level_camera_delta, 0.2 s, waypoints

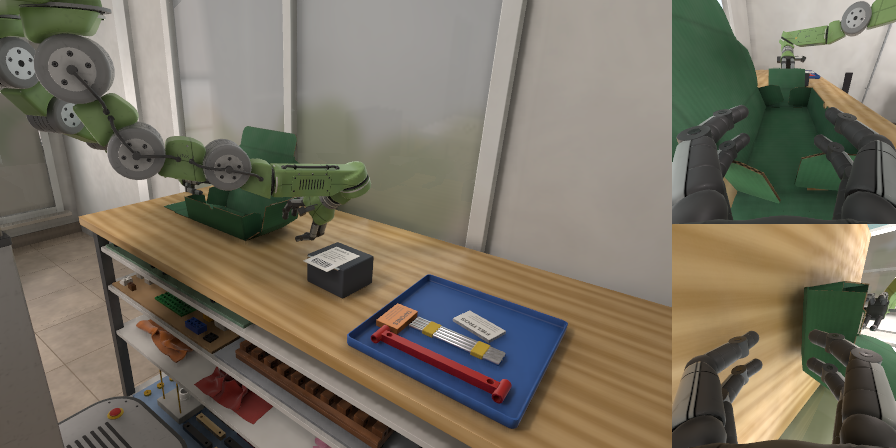R -97 438 1124, -58 67 46, -53 -74 41, 55, tips 19 -35 146, 18 36 146, -18 35 147, -18 -35 146. L -416 405 1399, 78 9 -62, -62 1 -78, 86, tips 19 54 147, 18 -48 147, -18 -50 147, -18 46 147. Base. Camera 508, 1 36 93, 100 -3 0

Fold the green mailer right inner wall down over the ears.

R500500501500500500501t500500500i500500500m500500500r500500500 L499505496498500501483t500492500i500511500m500512500r500496500 B500500500
